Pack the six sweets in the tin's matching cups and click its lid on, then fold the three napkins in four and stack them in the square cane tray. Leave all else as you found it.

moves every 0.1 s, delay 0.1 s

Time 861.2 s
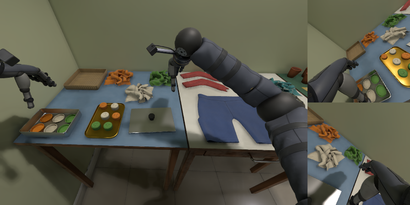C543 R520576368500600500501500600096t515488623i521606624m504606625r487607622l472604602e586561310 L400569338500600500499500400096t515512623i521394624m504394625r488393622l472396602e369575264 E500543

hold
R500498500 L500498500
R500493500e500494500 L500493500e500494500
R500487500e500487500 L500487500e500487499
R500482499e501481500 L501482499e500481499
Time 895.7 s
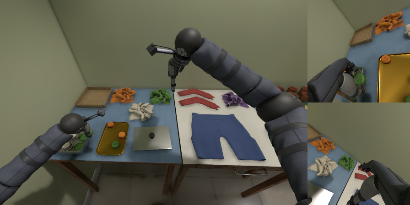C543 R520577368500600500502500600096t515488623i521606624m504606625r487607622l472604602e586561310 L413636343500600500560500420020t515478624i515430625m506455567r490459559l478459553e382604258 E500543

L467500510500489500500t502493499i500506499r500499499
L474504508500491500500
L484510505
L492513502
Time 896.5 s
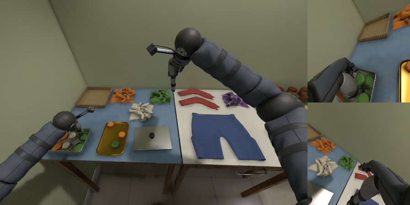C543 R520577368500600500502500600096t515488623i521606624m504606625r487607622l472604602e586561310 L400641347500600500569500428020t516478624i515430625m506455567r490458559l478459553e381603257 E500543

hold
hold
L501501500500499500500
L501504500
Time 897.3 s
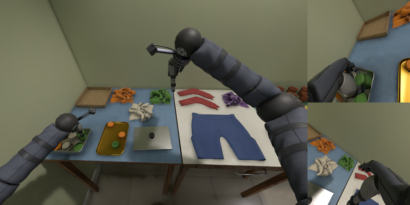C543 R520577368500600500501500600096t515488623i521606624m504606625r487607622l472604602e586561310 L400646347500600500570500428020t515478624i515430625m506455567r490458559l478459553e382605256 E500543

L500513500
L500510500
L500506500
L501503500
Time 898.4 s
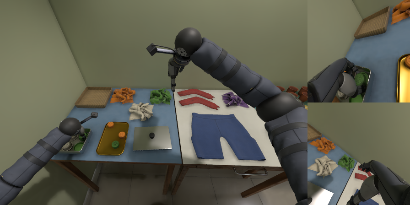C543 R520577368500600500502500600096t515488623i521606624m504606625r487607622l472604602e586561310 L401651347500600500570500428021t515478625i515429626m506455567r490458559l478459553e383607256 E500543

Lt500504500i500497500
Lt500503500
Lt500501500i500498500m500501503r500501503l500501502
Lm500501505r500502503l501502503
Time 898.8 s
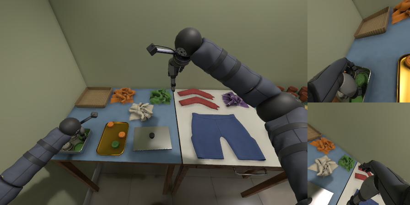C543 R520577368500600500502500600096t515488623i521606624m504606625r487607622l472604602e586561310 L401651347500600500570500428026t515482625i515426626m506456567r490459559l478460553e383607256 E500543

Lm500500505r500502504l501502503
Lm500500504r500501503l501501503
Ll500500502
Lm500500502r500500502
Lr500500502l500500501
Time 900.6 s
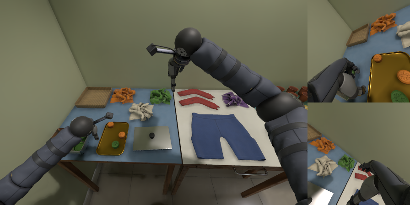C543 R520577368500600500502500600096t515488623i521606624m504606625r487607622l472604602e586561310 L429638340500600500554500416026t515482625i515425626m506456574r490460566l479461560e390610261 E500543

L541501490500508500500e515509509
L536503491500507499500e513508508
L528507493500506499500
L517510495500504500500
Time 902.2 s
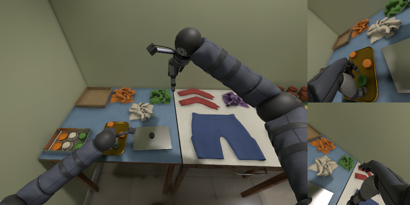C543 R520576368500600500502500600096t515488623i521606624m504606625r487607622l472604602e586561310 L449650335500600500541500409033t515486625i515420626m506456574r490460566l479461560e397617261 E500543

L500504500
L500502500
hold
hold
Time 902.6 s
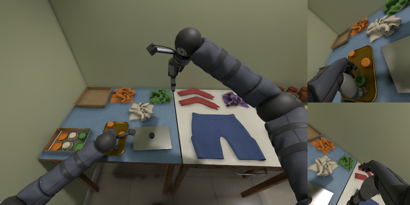C543 R520576368500600500502500600096t515488623i521606624m504606625r487607622l472604602e586561310 L449652335500600500541500409033t515486625i515420626m506456574r490460566l479461560e397617261 E500543

hold
Lt500494500i500505500
hold
Lt500494500i500505500
Lt500495500i500506500
Lt500496500i500506500
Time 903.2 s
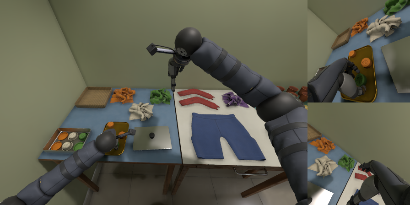C543 R520576368500600500502500600096t515488623i521606624m504606625r487607622l472604602e586561310 L449652335500600500541500409025t515481625i515425626m506456574r490460566l479461560e397617261 E500543

Lt500496500i500506500
Lt500496500i500507500
Li501505499
Lt501494498i501507498m500500497r500500497l501499498
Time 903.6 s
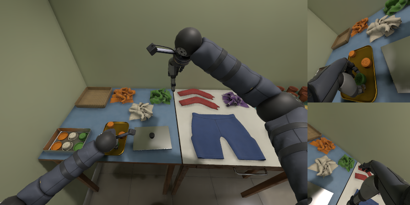C543 R520576368500600500502500600096t515488623i521606624m504606625r487607622l472604602e586561310 L449652335500600500541500409020t515478625i515430626m506456574r490460566l479461560e397617261 E500543

Ll501500497
Lt501491498i501508498m500500497
Lm500500497r500500497l500500497
Lt500492499m500500497
hold
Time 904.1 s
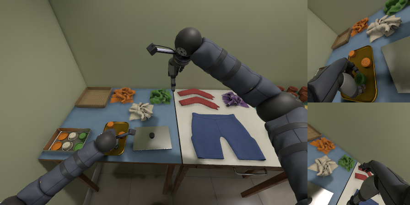C543 R520576368500600500502500600096t515488623i521606624m504606625r487607622l472604602e586561310 L449652335500600500541500409020t515478624i515430625m506456570r491460562l479461556e397617261 E500543

Lm500500497r499499498l500499498
hold
hold
L500496500
L500491500
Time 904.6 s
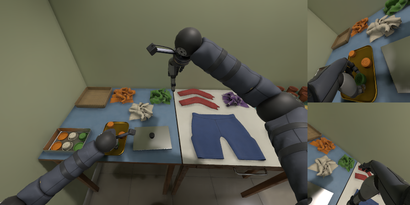C543 R520576368500600500502500600096t515488623i521606624m504606625r487607622l472604602e586561310 L449652335500600500541500409020t515478624i515431625m507456566r490459560l478460554e397617261 E500543

L500483500
L500476499
L496472499e495492509
L490472499e491489508
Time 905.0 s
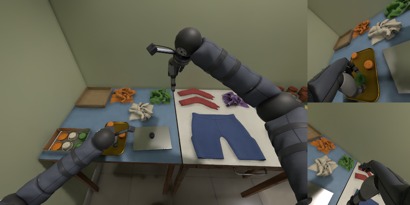C543 R520576368500600500502500600096t515488623i521606624m504606625r487607622l472604602e586561310 L448643335500600500541500409020t515478624i515431625m507456566r490459560l478460554e396615264 E500543

L480480499500496500500
L472489498500493500500
L468496498500492500500
L466499497500493500500
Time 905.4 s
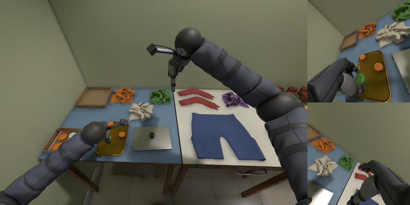C543 R520576368500600500501500600096t515488623i521606624m504606625r487607622l472604602e586561310 L439636334500600500547500412020t515478624i515431625m507456566r490459560l478460554e390611261 E500543

L466500497500493500500
L466500498500493500500
L466500498500493500500e482485486
L466500497500493500500
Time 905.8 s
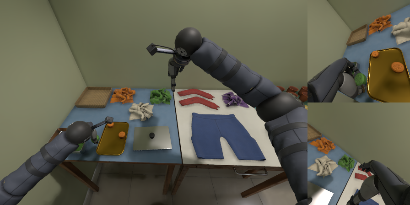C543 R520576368500600500501500600096t515488623i521606624m504606625r487607622l472604602e586561310 L423636333500600500557500418020t515478624i515431625m507456566r490459560l478460554e382606254 E500543

L466500497500493501500
L466500497499493501500
L468500498500492500500
L470501498500492500500
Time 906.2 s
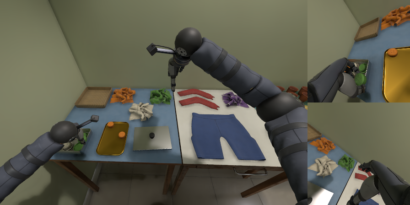C543 R520576368500600500501500600096t515488623i521606624m504606625r487607622l472604602e586561310 L408636332500600500565500424020t515478624i515431625m507456566r490459560l478460554e376600248 E500543

L479507498
L489513499
L495512500
L499507500
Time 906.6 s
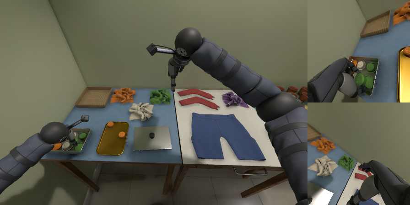C543 R520576368500600500502500600096t515488623i521606624m504606625r487607622l472604602e586561310 L400640332500600500569500428020t515478624i515431625m507456566r490459560l478460554e374598245 E500543

L501504500
hold
hold
hold
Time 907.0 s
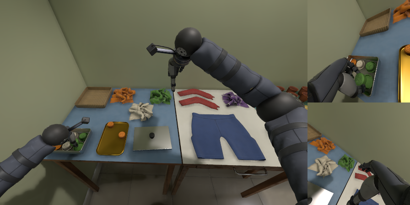C543 R520576368500600500502500600096t515488623i521606624m504606625r487607622l472604602e586561310 L400641332500600500569500428020t515478624i515431625m507456566r490459560l478460554e375599245 E500543

L500501500
L500503500
L500507499t501492499i500508499r500499499
L500510500
L501513500
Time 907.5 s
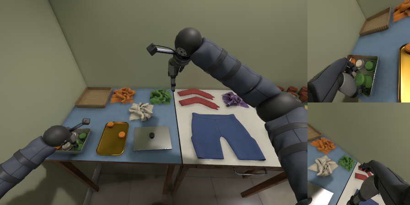C543 R520576368500600500501500600096t515488623i521606624m504606625r487607622l472604602e586561310 L400644332500600500569500428020t515478624i514430626m507456566r490458559l478460554e375600244 E500543

L501514500e502503499
L500513500e501502499
L500509500e501502499
L501506500
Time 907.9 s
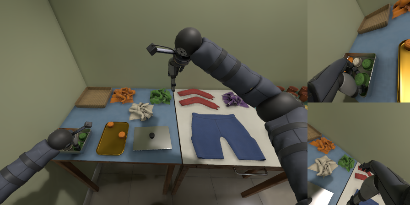C543 R520576368500600500502500600096t515488623i521606624m504606625r487607622l472604602e586561310 L400649332500600500569500428019t515478624i514430626m507456566r490458559l478460554e376601244 E500543

L500504500
hold
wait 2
Lt500496499i501504499
Lt500499500i500501500
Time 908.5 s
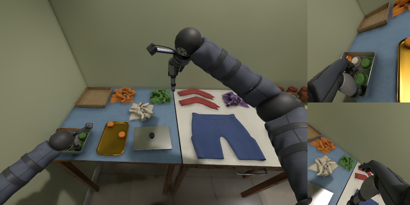C543 R520576368500600500502500600096t515488623i521606624m504606625r487607622l472604602e586561310 L400650332500600500569500428019t515478624i514430626m507456566r490458559l478460554e376601243 E500543

Lt500502500i500498500
Lt500503500i500497500
Lt500504500i500496500
Li500495500m500500502r500500502l500500502
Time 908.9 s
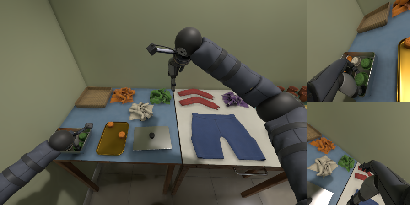C543 R520576368500600500501500600096t515488623i521606624m504606625r487607622l472604602e586561310 L400650332500600500569500428023t515480625i514428626m507456566r490458559l478460554e376601243 E500543

Lt500501500i500497500m500500505r500500503l500501504
Lm500500506r500499503
Li501501500m500500505r500500502l501501504
Lm500500503r500500502l501500502
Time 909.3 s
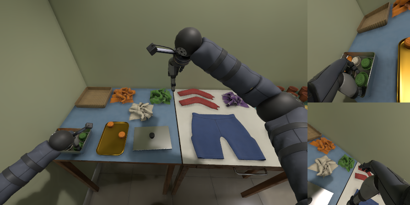C543 R520576368500600500501500600096t515488623i521606624m504606625r487607622l472604602e586561310 L400650332500600500569500428027t515482624i514424626m507456571r490458562l478461557e376601243 E500543

Lm500500502
Lr500500502l500500501
hold
Lr500501501
Lr500501501
L500497500
L500493500r500501501
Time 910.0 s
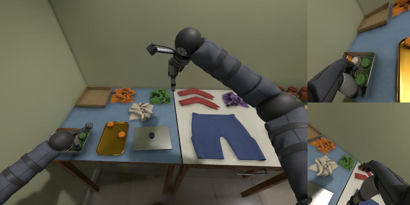C543 R520576368500600500502500600096t515488623i521606624m504606625r487607622l472604602e586561310 L400650332500600500569500428026t515482624i515425626m507456574r490459565l478461559e376601244 E500543

L501485500
L501476500
L506474502500501500500
L516479505500504500500
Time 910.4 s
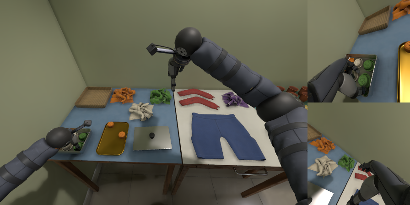C543 R520576368500600500502500600096t515488623i521606624m504606625r487607622l472604602e586561310 L400642332500600500569500428026t515482624i515425626m507456574r490460566l479461559e375599245 E500543

L527487509500507500500
L535495512500510500500
L539500513500511500500
L540501512500511500500
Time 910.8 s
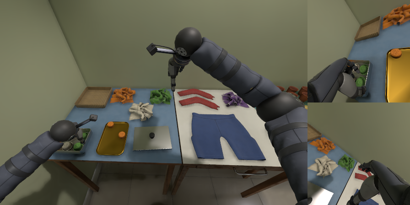C543 R520576368500600500502500600096t515488623i521606624m504606625r487607622l472604602e586561310 L413638336500600500560500420026t515482624i515425626m507456574r490460566l479461559e381605254 E500543

L540501512500511500500e517511521
L540501513500511499500
L540501513500511499500
L540501513500511500500
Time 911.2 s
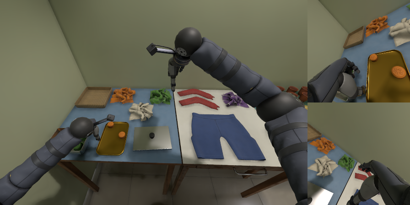C543 R520576368500600500502500600096t515488623i521606624m504606625r487607622l472604602e586561310 L431638342500600500546500411026t515482624i515425626m507456574r490460566l479461559e390610263 E500543

L540500513501511500500
L539500513501511499500
L535503511500510499500
L526507508500507500500
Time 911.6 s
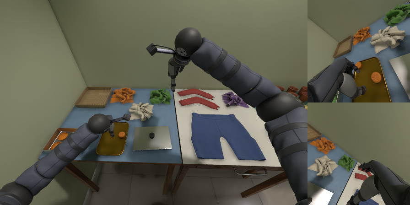C543 R520576368500600500502500600096t515488623i521606624m504606625r487607622l472604602e586561310 L449639347500600500530500405026t515482624i515425626m507456574r490460566l479461559e400613272 E500543

L516509505500504500500
L506510502
L501508500
L500504499
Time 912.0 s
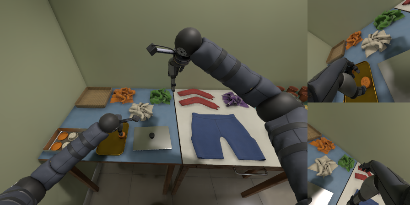C543 R520576368500600500501500600096t515488623i521606624m504606625r487607622l472604602e586561310 L455643349500600500525500403026t515482624i515425626m507456574r490460566l479461559e402615273 E500543

L500501499
hold
hold
L499503500t500505500i500495500
L500507500e497499499
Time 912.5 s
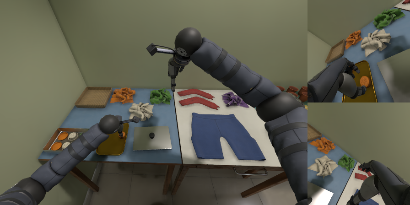C543 R520576368500600500501500600096t515488623i521606624m504606625r487607622l472604602e586561310 L455644349500600500525500403026t515482624i515425626m507456574r490460566l479461559e402615272 E500543

L500511500
L500512500
L500513500
L500511500
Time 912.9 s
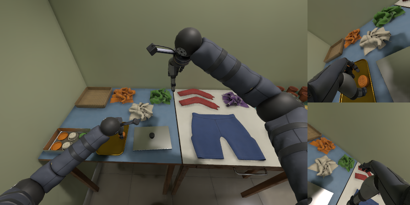C543 R520576368500600500502500600096t515488623i521606624m504606625r487607622l472604602e586561310 L455649349500600500525500403033t515486624i515420626m507456574r490460566l479461559e402615271 E500543

L500508500
L500505499
hold
hold
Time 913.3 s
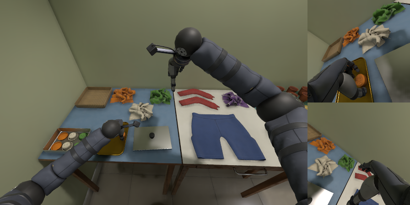C543 R520576368500600500502500600096t515488623i521606624m504606625r487607622l472604602e586561310 L455652349500600500525500403033t515487624i515420626m507456574r490460566l479461559e402616270 E500543

hold
Lt500494500i500505500
hold
Lt500494500i500505500
Lt500495500i500506500
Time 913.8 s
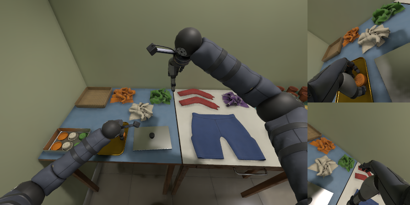C543 R520576368500600500502500600096t515488623i521606624m504606625r487607622l472604602e586561310 L455652349500600500525500403026t515481625i515425626m507456574r490460566l479461559e402616270 E500543

Lt500496500i500507500
Lt500496500i500507500
Lt500496500
Lt500496499i500505499
Lt500495499i500506498m500500497r500500497l501499498
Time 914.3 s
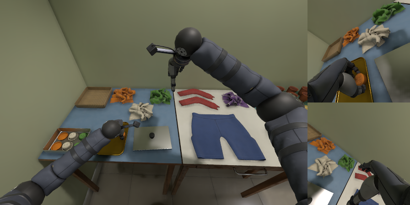C543 R520576368500600500501500600096t515488623i521606624m504606625r487607622l472604602e586561310 L455652349500600500525500403020t515478625i515430626m507456574r490460566l479461559e402616270 E500543

Lt500493499i500509498
Lm500500497r500500497l501500497
Lt501492499i501507499m500500497r500500497l500500498
Lm500500497l500500498
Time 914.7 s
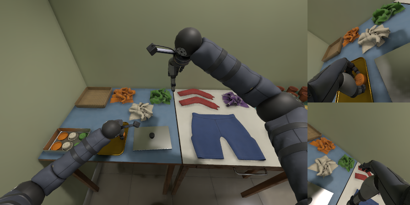C543 R520576368500600500502500600096t515488623i521606624m504606625r487607622l472604602e586561310 L455652349500600500525500403019t515478625i515431626m507456570r490460562l479461556e402616270 E500543

Lm500500497r500499498l500500498
Lt500493499r500499498l500499498
Lm500500498
hold
Le503503497
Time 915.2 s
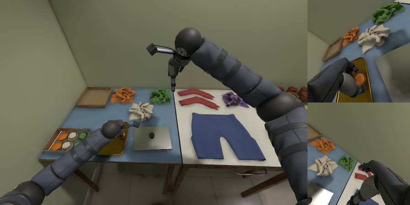C543 R520576368500600500502500600096t515488623i521606624m504606625r487607622l472604602e586561310 L455652349500600500525500403019t515478625i515431626m507456567r490459560l478459554e402616270 E500543

Le510510493
Le516515489
L501500500e518515488
L500500500e512509492
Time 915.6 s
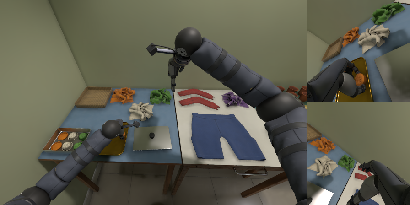C543 R520576368500600500502500600096t515488623i521606624m504606625r487607622l472604602e586561310 L455652349500600500525500403019t515478625i515431626m507456566r490459560l478459554e408621266 E500543

Le504503497
hold
hold
hold
L500496500
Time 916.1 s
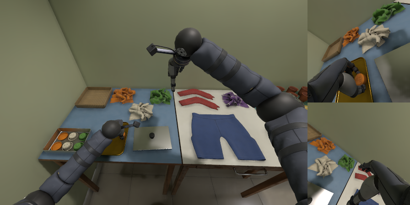C543 R520577368500600500501500600096t515488623i521606624m504606625r487607622l472604602e586561310 L455652349500600500525500403019t515478625i515431626m507456566r490459560l478459554e409622265 E500543

L500490500
L500482500
L499475500
L494471499
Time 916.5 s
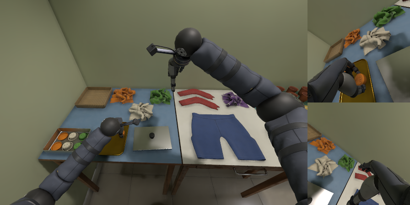C543 R520577368500600500502500600096t515488623i521606624m504606625r487607622l472604602e586561310 L455644349500600500525500403019t515478625i515431626m507456566r490459560l478459554e409621268 E500543

L487471497
L478481495500497500500
L471492494500493500500
L467498493500492500500
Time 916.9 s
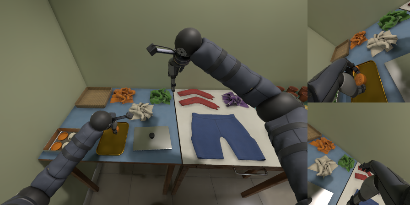C543 R520577368500600500501500600096t515488623i521606624m504606625r487607622l472604602e586561310 L445636347500600500530500405019t515478625i515431626m507456566r490459560l478459554e404619267 E500543

L465499493500493500500
L464500493500493500500
L463500493500493500500e479492485
L464500493500493500500e479491485
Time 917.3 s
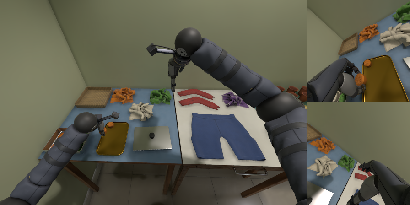C543 R520576368500600500502500600096t515488623i521606624m504606625r487607622l472604602e586561310 L429636344500600500540500408019t515478625i515431626m507456566r490459560l478459554e395616260 E500543

L464500493500493501500
L464500493500493501500
L464500492499493500500
L464500492499493500500
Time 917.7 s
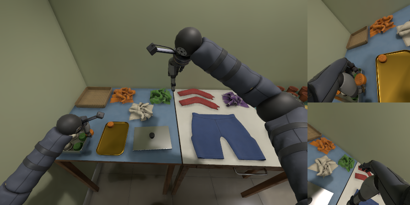C543 R520576368500600500501500600096t515488623i521606624m504606625r487607622l472604602e586561310 L413636341500600500550500413019t515478625i515431626m507456566r490459560l478459554e388612252 E500543

L464500493500493500500
L464500493500493500500
L464500493500493501500
L464500493500493501500
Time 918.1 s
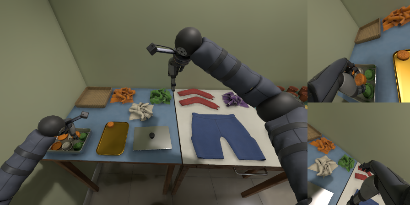C543 R520576368500600500501500600096t515488623i521606624m504606625r487607622l472604602e586561310 L397636338500600500559500419019t515478625i515431626m507456566r490459560l478459554e383608245 E500543

L464500493500493500500
L464499493500493500500e490489486
L464499493500493500500
L465500493500493501500
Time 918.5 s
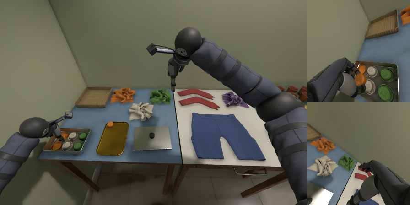C543 R520577368500600500501500600096t515488623i521606624m504606625r487607622l472604602e586561310 L381636335500600500567500426019t515478625i515431626m507456566r490459560l478459554e378605240 E500543

L468502493500493501500
L477507495500495500500
L488512497
L495512498
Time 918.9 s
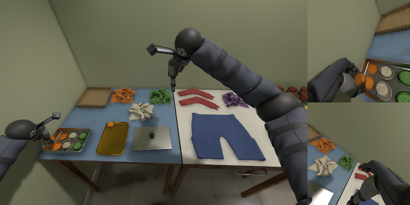C543 R520577368500600500501500600096t515488623i521606624m504606625r487607622l472604602e586561310 L370639333500600500572500431019t515478625i515431626m507456566r490459560l478459554e378604236 E500543

L499508500
hold
hold
hold
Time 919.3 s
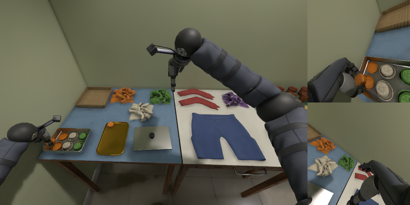C543 R520577368500600500502500600096t515488623i521606624m504606625r487607622l472604602e586561310 L370641333500600500572500431019t515478625i515431626m507456566r490459560l478459554e378605236 E500543

L500502500
L500504500
L501507500500501500500
L502510500
L501513500500502500500
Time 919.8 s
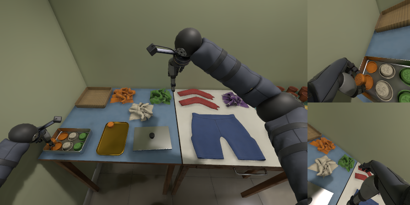C543 R520577368500600500502500600096t515488623i521606624m504606625r487607622l472604602e586561310 L370644333500600500572500430019t515478625i515431626m507456566r490459560l478459554e379606236 E500543

L501514500
L501512500500501500500
L501509500
L500507500500501500500
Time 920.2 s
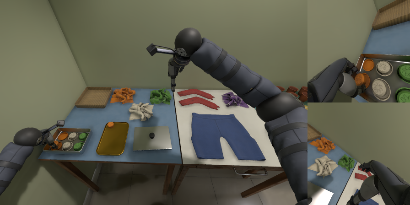C543 R520577368500600500502500600096t515488623i521606624m504606625r487607622l472604602e586561310 L370649333500600500570500429019t515478625i515431626m507456566r490459560l478459554e381607235 E500543

L500504500
hold
hold
Lt500494499i501505499
Lt500498500i500502500
